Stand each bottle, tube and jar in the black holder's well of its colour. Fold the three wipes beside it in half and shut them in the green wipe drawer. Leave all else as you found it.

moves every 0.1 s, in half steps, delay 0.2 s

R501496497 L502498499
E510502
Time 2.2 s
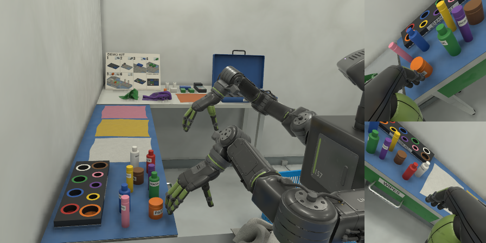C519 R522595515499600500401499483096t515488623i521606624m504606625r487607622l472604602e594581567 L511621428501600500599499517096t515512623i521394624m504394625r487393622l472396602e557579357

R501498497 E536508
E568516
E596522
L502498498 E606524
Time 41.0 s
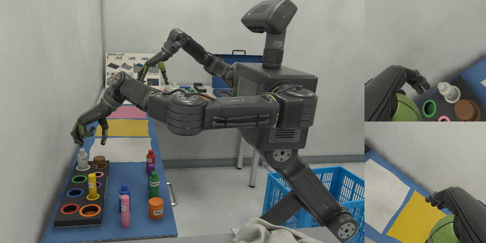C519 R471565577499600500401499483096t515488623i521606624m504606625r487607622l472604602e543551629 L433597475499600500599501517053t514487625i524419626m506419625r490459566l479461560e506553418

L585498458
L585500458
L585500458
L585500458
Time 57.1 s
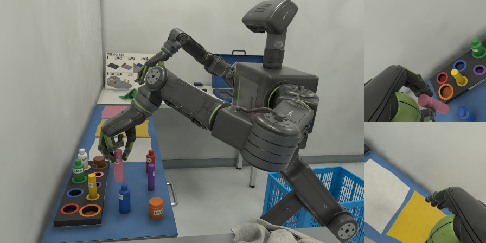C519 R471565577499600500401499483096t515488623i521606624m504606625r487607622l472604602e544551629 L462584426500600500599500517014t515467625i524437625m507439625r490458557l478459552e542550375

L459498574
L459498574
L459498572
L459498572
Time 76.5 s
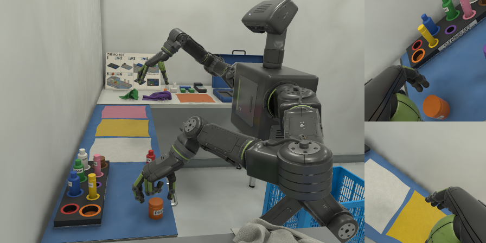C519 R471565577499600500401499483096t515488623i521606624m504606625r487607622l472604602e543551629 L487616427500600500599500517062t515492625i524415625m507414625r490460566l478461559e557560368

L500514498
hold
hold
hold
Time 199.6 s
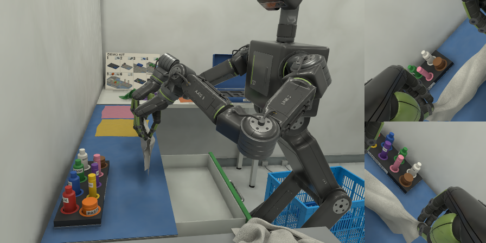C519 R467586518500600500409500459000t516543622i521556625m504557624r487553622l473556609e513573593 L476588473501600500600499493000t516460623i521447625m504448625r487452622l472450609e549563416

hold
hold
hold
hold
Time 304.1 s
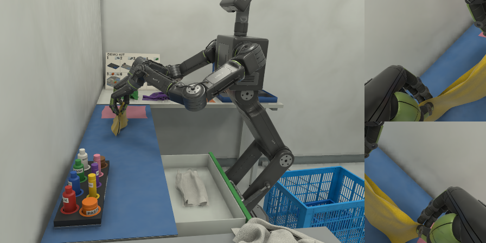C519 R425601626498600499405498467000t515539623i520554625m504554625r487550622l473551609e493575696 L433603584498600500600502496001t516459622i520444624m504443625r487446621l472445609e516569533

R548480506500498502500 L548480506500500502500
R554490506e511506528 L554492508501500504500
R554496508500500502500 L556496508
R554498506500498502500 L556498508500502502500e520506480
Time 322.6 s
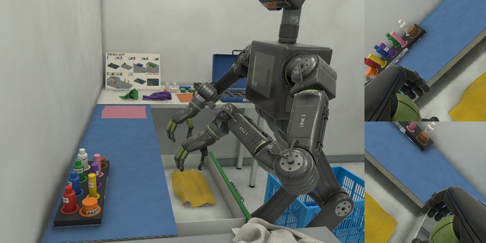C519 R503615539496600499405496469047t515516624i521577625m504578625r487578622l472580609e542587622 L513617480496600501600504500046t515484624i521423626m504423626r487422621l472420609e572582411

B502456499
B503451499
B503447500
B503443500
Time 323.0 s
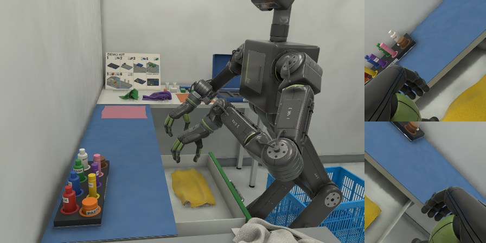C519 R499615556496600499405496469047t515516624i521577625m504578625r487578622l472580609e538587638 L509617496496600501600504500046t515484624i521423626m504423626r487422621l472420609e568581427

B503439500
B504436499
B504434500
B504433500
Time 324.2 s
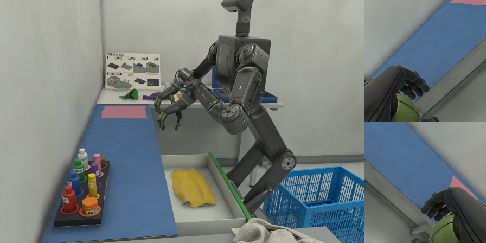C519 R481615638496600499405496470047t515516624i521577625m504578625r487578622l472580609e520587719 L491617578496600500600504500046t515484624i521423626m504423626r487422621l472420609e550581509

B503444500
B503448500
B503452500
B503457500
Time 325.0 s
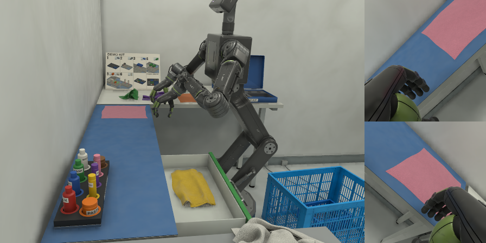C519 R471615682496600499405496470047t515516624i521577625m504578625r487578622l472580609e510587763 L480617623496600500600504499046t515484624i521423626m504423626r487422621l472420609e539581553

B501486500
B501493500
hold
hold
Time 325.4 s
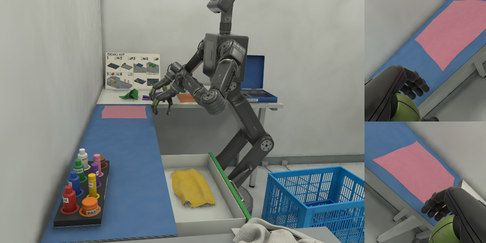C519 R469615692496600499405496470047t515516624i521577625m504578625r487578622l472580609e508587773 L479617632496600500600504499046t515484624i521423626m504423626r487422621l472420609e537581562

hold
hold
hold
L501498502
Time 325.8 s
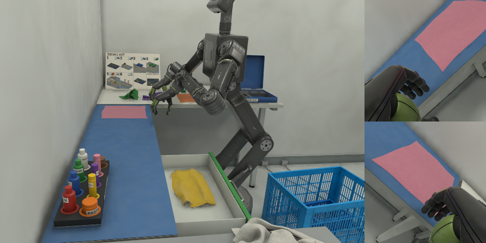C519 R469615691496600499405496470047t515516624i521577625m504578625r487578622l472580609e508587773 L478617632496600501600504499046t515484624i521423626m504423626r487422621l472420609e537581562

hold
hold
R487498501t500497500i500503500m500503500r500503500l500503500 L489498503t500503500i500497500m500497500r500497500l500497500
R473496501 L473496508
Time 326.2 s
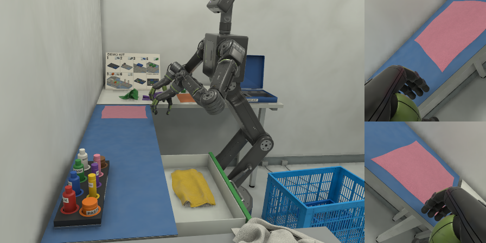C519 R469615692496600499405496470047t515516624i521577625m504578625r487578622l472580609e508587773 L478617632496600500600504499046t515484624i521423626m504423626r487422621l472420609e537581562

R462496503l500502500 L460496511
R456496503 L453496515
R448496503 L447494516
R441494504 L444494517
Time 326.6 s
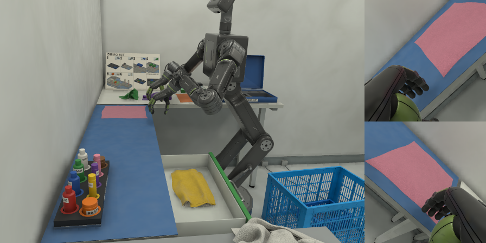C519 R463615692496600499405496470052t515514624i521580625m503581625r487581622l472583609e506586773 L473617634497600500600503499052t515487624i521420626m504420626r487419621l472417609e534582565

R441494504 L440494516
R441494504 L440494518
R439496503 L440496518e460494529
R440498501 L438496516500498502500e460492529
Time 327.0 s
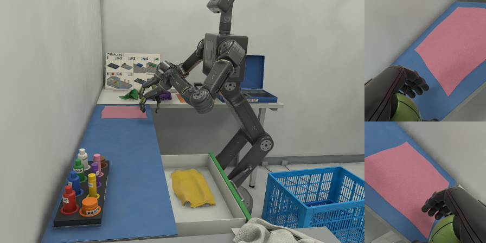C519 R451614693497600499405497470052t515513624i521580625m503581625r487581622l472583609e502584771 L461616637497600500600503499052t515487624i521420626m504420626r487419621l472417609e525583571

R440500501500502502500 L439500514e464494530
R440502501 L441502514501496502500e467496533
R442502502499500504500 L441502514
R444502502 L441502514499496504500
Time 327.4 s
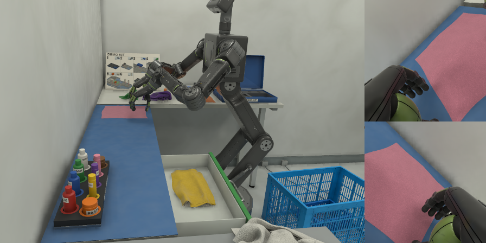C519 R437614693496600499405496470052t515513624i521580625m503581625r487581622l472583609e497582768 L447616641497600500600503500052t515487624i521420626m504420626r487419621l472417609e517582577

R450504502500502502500 L446502511499496504500
R454504501500502502500 L452502511
R460508502 L458506510500496502500
R467512500499500504500 L465512508
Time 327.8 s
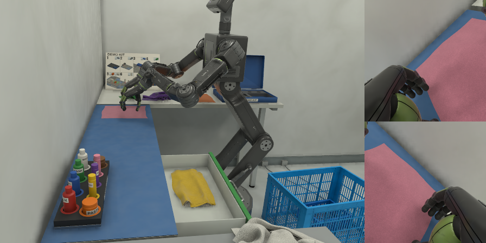C519 R425615693495600499404495471052t515513624i521580625m503581625r487581622l472583609e493581764 L434617644495600500600505503052t515487624i521420626m504420626r487419621l472417609e510581585

R477520500 L474518506501498502500
R487524501e496500493 L484524504
R496524499 L494526500
R498520500 L498522500
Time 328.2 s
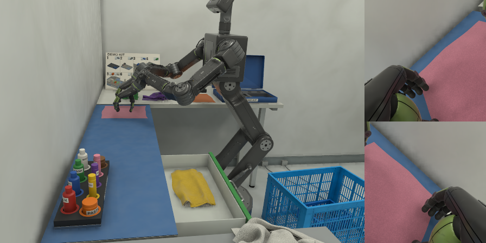C519 R417619694494600498404494471052t515513624i521580625m503581625r487581622l472583609e492581761 L425620646494600500600506505052t515487624i521420626m504420626r487419621l472417609e506580591

R502516499 L502516500
R502512499 L502512500
L502506499
hold
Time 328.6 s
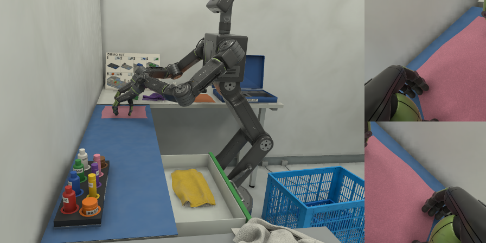C519 R416623694494600498404493471052t515513624i521580625m503581625r487581622l472583609e492582761 L424625646494600500600506505052t515487624i521420626m504420626r487419621l472417609e507582592

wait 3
L502498499
R502496499 L503498497
hold
hold
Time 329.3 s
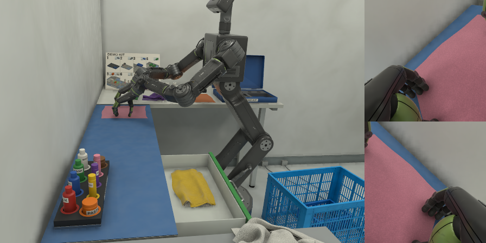C519 R416624693494600498404493471052t515513624i521580625m503581625r487581622l472583609e492582760 L424626646494600500600506505052t515487624i521420626m504420626r487419621l472417609e507582592

hold
R502500499 L502500500
R502502499 L502502500
R502504499 L502502500
R502504499 L502504500
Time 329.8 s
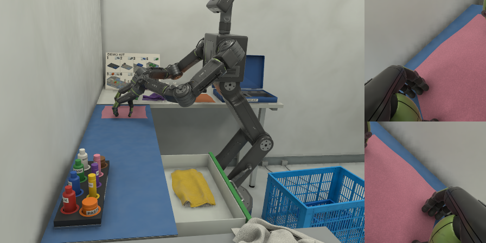C519 R416625693494600498405493471052t515513624i521580625m503581625r487581622l472583609e492582760 L424627646494600500600506505052t514487624i521420626m504420626r487419621l472417609e507582592

R502504499 Lt501500500
hold
Lt502500500
Rt502500501
Rt502507500i500494500m501494500r500494500l500494500 L502504500t502494501i500506500m500506500r500506500l500506500
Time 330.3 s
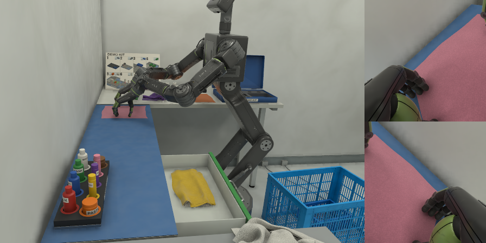C519 R416625693494600498405493471052t514513624i521580625m503581625r487581622l472583609e492583760 L424627646494600500600506505052t514487624i521420626m504420626r487419621l472417609e507582593

R500504500t501512500i500488500m501488500r500488500l500488500 L500504500t501488501i500512500m500512500r500512500l500512500
R498504500t501512500i500488500m500488500r500488500l500489500 L498504500t501488500i500513500m500513500r500512500l500512500
R496504499t501502500i500499500m500499500r500495499l500495500 L494506499t502488499i500507499m500506499r500507500l500506500
R494504499t501508499i500499500m500500499r500496499l500496500 Lt502493499r500507500l500507500
R494504499t502515497i500495499m500498499r500496500l500496500 L495506497t502492498i500504499m500502499r500507500l500507500
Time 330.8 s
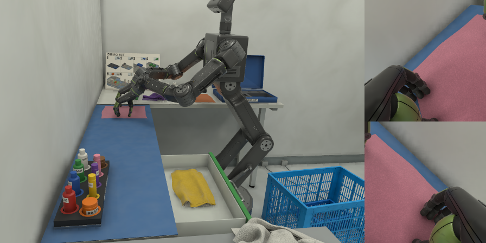C519 R416625693494600498405494471038t514517625i521570625m504570625r487570622l472572609e492583760 L424626646494600500600506505038t513484625i521430626m504430626r487430622l472428609e507582593

R495504497t502522496i500491498m500495499r500497500 L495504497t502486498i500507499m500503500
R495504497t502518496i500493498m500496499r500498500 L493504496t502480496i500509498m500505499
R496500499t501511498i500494499m500495500r500497500l500497500 L494504499t502482496i500507498m500504499r500502500l501502500
R498498500t499494503i500502502m500498501r501500500l501500500 L496502499t501487497i500506499m500505499r500503500l501503500
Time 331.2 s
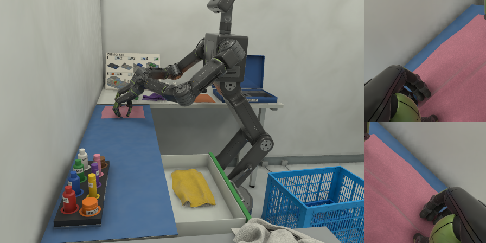C519 R415625693494600498404494471023t516529623i521565624m504568624r487566622l472568609e491583759 L423627646495600500600505505028t515478624i521437625m504434625r487438622l472436609e506582594

R499496498t499494503i500503502m500501501r500498500l500498500 Lr500504500l500504500
Rt500503500i500498500m500499500r500497500l500497500 L502496499t500499500i500503500m500503500r500504500
Rt499494502i500501501m500500501r500501500l500501500 L502498499t500502501i500502500r500504500l500504500
Rt499493502 Lt499505502i500501501m500501501
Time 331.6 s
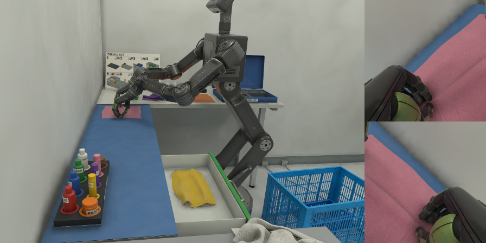C519 R413625692494600498405493471015t516534623i521563625m504565625r488564622l473566609e491582758 L422628646494600500600506505004t516460621i521444623m504439624r487441622l473439609e506582594

Rt499491502 Lt499506502i500499501r500502500l500503500
Rt499491502i500501500 Lm500501501r500502500
Rt499491502 Lt500504502r500502500l500502500
Rt499491502 Lt500505502
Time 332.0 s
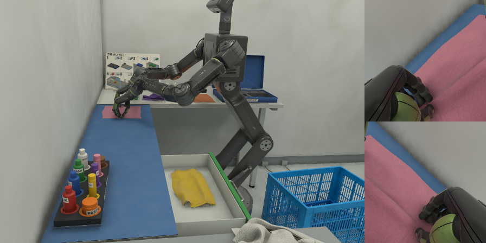C519 R413625692493600498405493471017t515533624i521564626m504565626r488565622l472567609e491582758 L422627646494600500600506505006t516464622i521445624m504441625r487445622l472443609e506582594

R504502501t499491502 Lr500501500
Rt499491501 Li500500501m500501500r500501500l500501500
Lt499507501i500491501m500494500r500489500l500492500
Rt499492501 Lt499509502r500488500l500488500
Lt499510502r500491500
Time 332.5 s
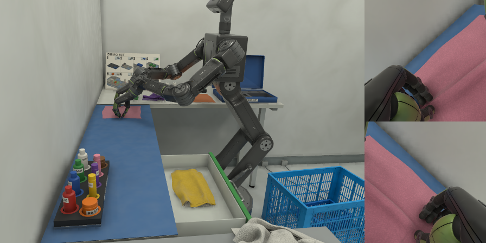C519 R413625692493600498405493471021t515529624i521564626m504565626r488565622l472567609e491582758 L421627646494600500600506505007t516464623i521443625m504442625r487447622l472445609e506582594

Rt499493501 Lt499510502r500496500
R504500501t499485501i500507500m500506500r500507500l500507500 L504498499t499517501i500493500m500492500r500492500l500491500
R504492501t499484501 L504492499t499518501
R504486501t500485500 L502486499t500517500
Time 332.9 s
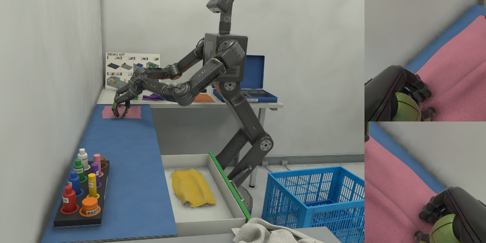C519 R413625692493600498405493471022t515528624i521565626m504565626r488565622l472567609e491582758 L421627646494600500600506505019t515469624i521435625m504435625r487435622l472433609e506582594

R504480499500500500500t500495500 L502480500t500507500
R505480497500498498500t501506499 L501478502500502500500t500496500
R505480495500496498500t501509500 L503480503500504498500t500492500e489486495
R506480493501494496500 L505480503499506496500
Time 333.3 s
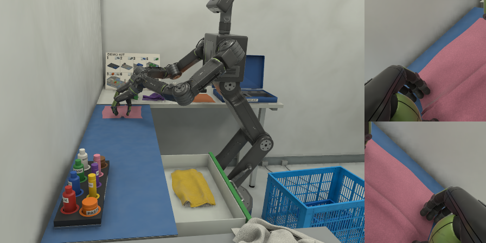C519 R414622692494600498404494471043t514513625i521571626m504571626r488572622l472574609e491582759 L422624646494600500600506505043t515486624i521429625m504428625r487428622l472426609e506581594

R508480492501492496500t500504500 L507482506499508496500
R508482494501492496500 L504482507501510496500t500498500
R508484494501492496500 L505484505501508496500
R505486495501494496500 L505486503500506498500
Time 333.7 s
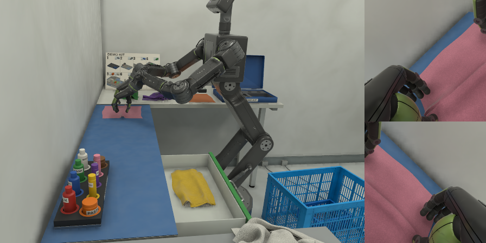C519 R415619691497600499406497466035t515522625i521571626m504571626r488572622l472574609e489580759 L422621647497600500600503500035t515479624i521429625m504428625r487428622l472426609e504579593

R505492497 L503492503
hold
hold
hold
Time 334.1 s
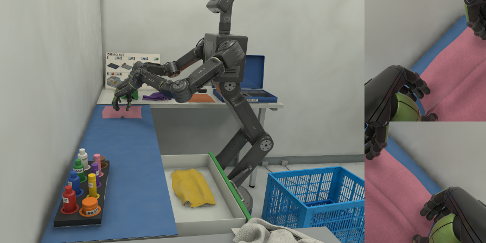C519 R416617690499600499407499463034t515522625i521571626m504571626r488572622l472574609e488579759 L423619648498600500600502496035t515478624i521429625m504428625r487428622l472426609e503577592

R500504498t500499500i500501500m500501500r500501500l500501500 L500504500500500498500t500501500i500499500m500499500r500498500l500499500
R501512496502500499500 L498510501
R501516496 L498514501499500498500
R499514496 L498516500
R501514496 L498514500
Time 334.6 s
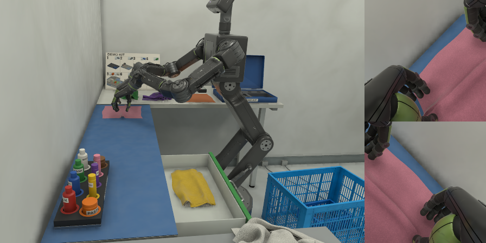C519 R416619690500600500407500463036t515521625i521572626m504572626r488573622l472575609e488579758 L422621648499600500600501496036t515479624i521428625m504427625r487427622l472425609e503578593

R502514499 L500514500
R502514499500500500500 L502514500
R502512499 L502514500
R502512499 L502514499
